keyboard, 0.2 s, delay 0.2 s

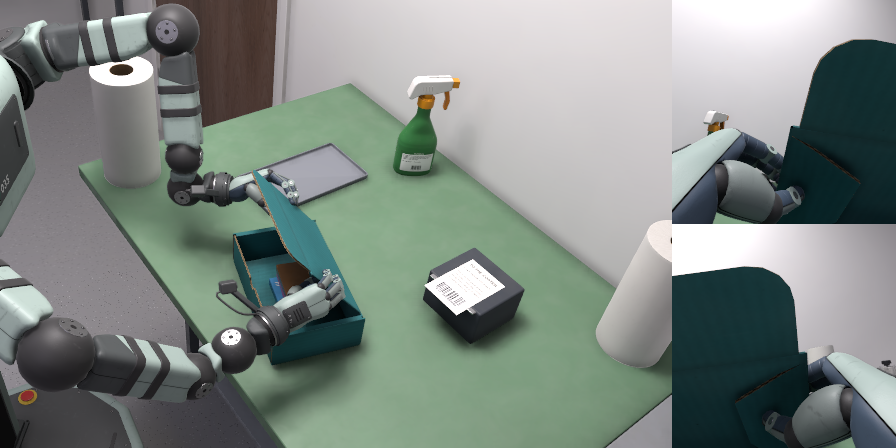R 62 864 838, 31 26 91, 84 -52 -14, 6, tips 13 32 102, 17 48 104, 4 52 105, -10 57 102. L -3 869 1023, 79 26 -55, -60 51 -62, 4, tips 12 -34 103, 18 -48 104, 4 -53 105, -11 -54 101. Base. Camera 1017, 7 66 75, 100 -10 0

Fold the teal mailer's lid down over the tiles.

R> a2 r7 w1 j1 z2 thumb 0 -2 0 index 0 2 0 middle 0 2 0 ring 0 2 0 L> x4 thumb -1 -1 1
